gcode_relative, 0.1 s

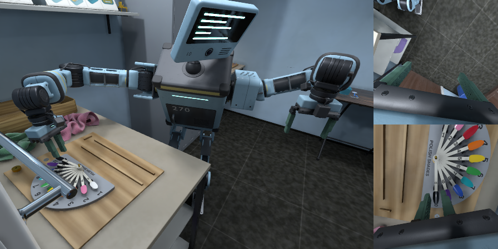R 545 -418 87, 0 17 -99, 100 0 0, 24. L 392 436 231, 0 0 -100, 0 100 0, 110. Base. Camera 1006 107 548, -86 -12 -50, -17 98 7

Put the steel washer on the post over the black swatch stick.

T1 G91 G1 X-4.1 Y-19.6 Z-1.6 A-1.8 B-0.4 C10.3 S32.8
